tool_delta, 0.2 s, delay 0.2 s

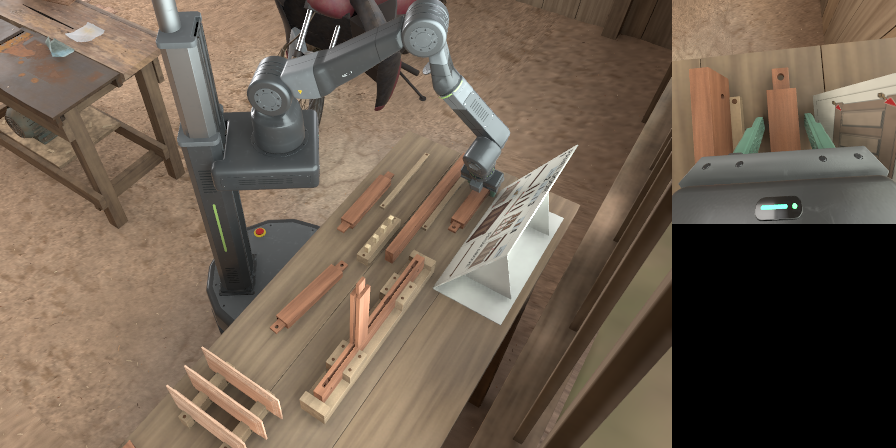R 415 1272 1178, 24 91 34, 82 0 -58, 58. Base. Camera 2072, -1 77 63, 100 1 0

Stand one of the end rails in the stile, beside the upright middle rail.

R499500503 B500500500
